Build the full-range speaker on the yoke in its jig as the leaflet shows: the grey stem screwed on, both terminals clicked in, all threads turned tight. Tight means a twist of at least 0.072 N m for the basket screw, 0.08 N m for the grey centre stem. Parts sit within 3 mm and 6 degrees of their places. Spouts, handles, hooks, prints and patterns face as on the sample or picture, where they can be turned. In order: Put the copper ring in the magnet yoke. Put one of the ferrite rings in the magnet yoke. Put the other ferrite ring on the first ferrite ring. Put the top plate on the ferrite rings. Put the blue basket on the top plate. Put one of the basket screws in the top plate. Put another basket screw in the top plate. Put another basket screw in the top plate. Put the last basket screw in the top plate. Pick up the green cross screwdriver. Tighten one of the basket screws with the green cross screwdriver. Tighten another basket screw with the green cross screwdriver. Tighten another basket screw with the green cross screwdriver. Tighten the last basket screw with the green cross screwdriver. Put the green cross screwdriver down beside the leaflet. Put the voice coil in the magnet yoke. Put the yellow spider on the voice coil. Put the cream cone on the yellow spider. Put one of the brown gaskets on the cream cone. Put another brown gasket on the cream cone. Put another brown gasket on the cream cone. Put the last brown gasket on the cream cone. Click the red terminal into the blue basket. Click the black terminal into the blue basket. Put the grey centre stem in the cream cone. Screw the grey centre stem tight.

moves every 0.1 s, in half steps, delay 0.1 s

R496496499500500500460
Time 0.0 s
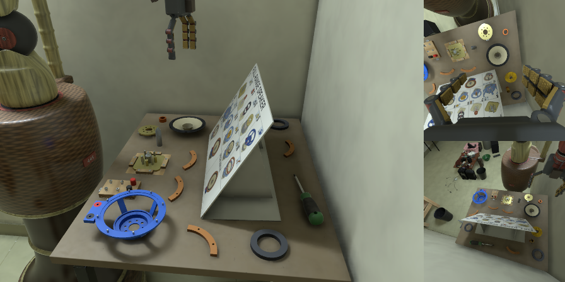C529 R479564502499600500530501595132e394437479

R493498503500500500460
R488502508500500500460
R477520516500492500500
R467544524500478500500
R459568531500462498460
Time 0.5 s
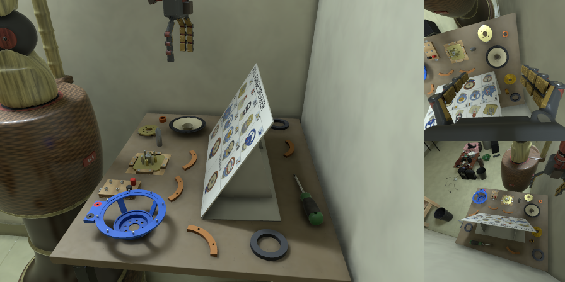C529 R475569505499600499523501597120e394438481

R457582534502452498460
R454586536502450500460
R454588536500454500460
R454590536500456498460
R454590536502458498460
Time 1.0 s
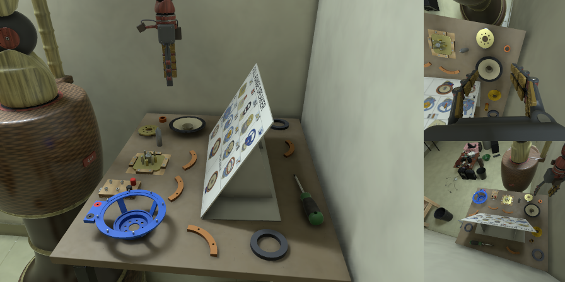C529 R464591515500600499483501599074e401443488

R455588534502452500466
R457588534502442500500
R459588533502450498500
R464584530502472498500
R474566521
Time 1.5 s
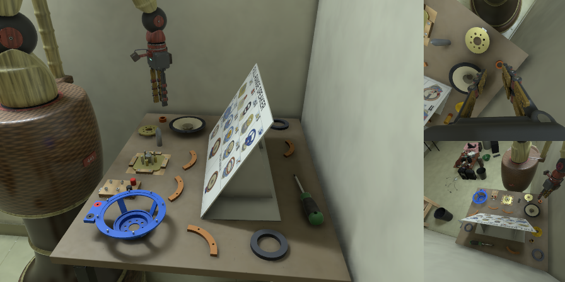C529 R454614524500600499446500584040e412453499

R484546511
R493522505
R496508499
hold
hold
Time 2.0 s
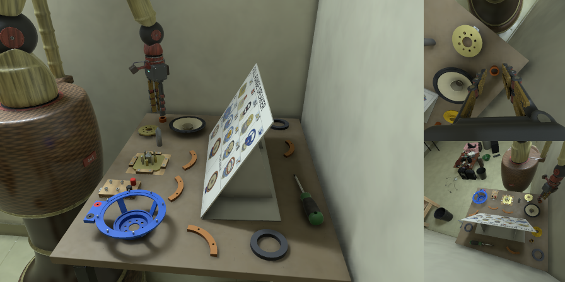C529 R452621525500600500446500584040e415457502

hold
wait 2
R496494497
hold
R496494497
hold
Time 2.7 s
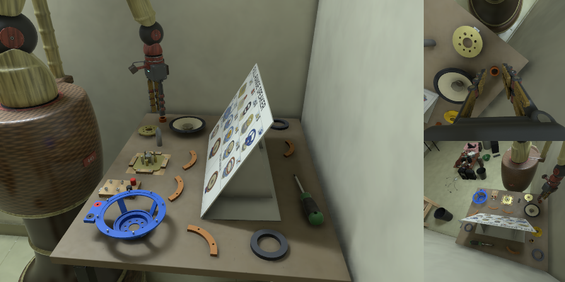C529 R452621525500600500446500584040e415456502

hold
R498498500
R500506500
R500516500
R500524500
R500526502
R500520502
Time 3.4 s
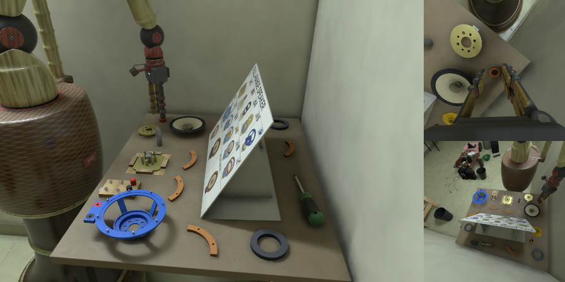C529 R452625525500600500446500584040e418460504

R500512500
R498504498
hold
hold
R498496500500500498485
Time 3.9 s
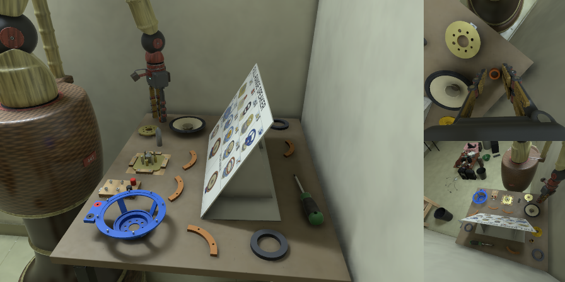C529 R453628526500600500446500584040e420461505

hold
R496498499500500500500
hold
hold
R498496498
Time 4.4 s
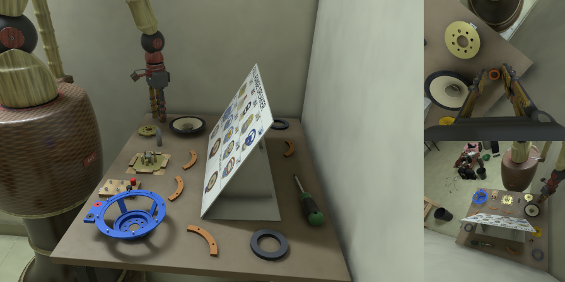C529 R453628526500600500446500584034e420461505

hold
hold
R498496500
R498496500500500500496
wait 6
R498484498
R499468496
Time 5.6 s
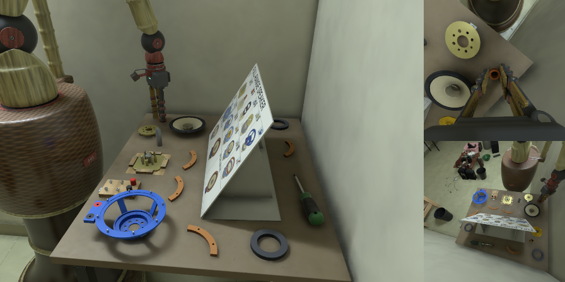C529 R453628526500600500446500584028e419461505

R497442481
R497426461
R496426434500504500500
R496440412498506500500
R497458398498508500500
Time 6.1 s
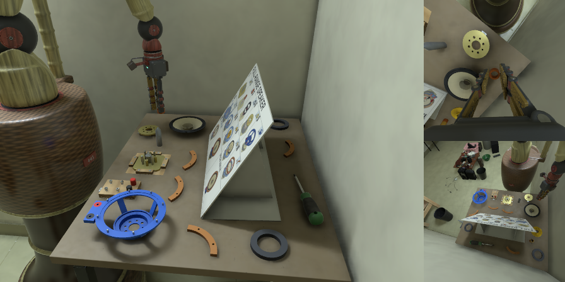C529 R452613516500600501448499585028e409450492

R500470392498508500500
R497480387498510502500
R497482387498508502500
R497484387496508499500
R495484387496508499500
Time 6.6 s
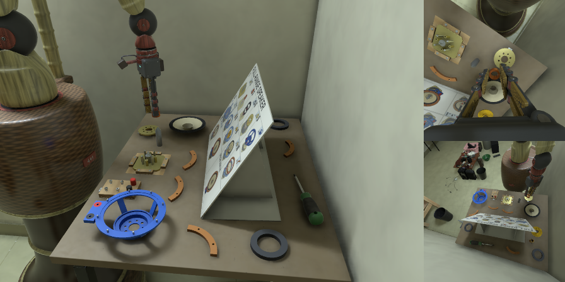C529 R453607489500600501454499589028e404445478

R495484387496508499500
R495486385498508502500
R497492385498508500500
R499502390496510499500
R496526412
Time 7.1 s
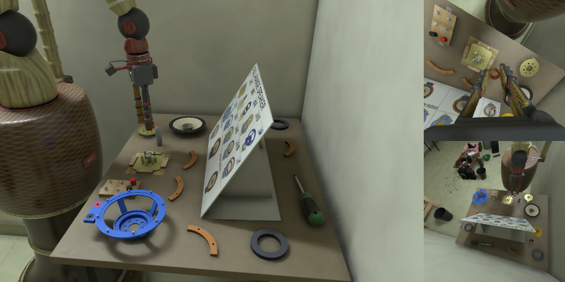C529 R452605461500600502460499592028e402444466

R498546438
R498550467
R498538487
R496520497
R496506501500500500500
